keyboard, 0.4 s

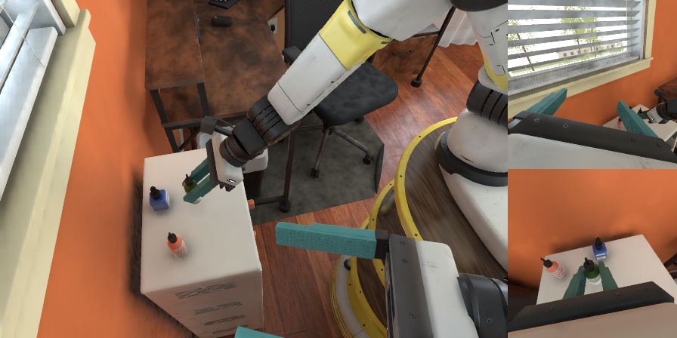R -160 574 360, -70 70 -14, -20 0 98, 29. L 9 278 79, -95 17 24, 29 38 88, 110. Camera 1488, -2 81 59, 100 3 0

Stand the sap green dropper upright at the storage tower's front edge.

R> d53 f2 w14 q11 x5
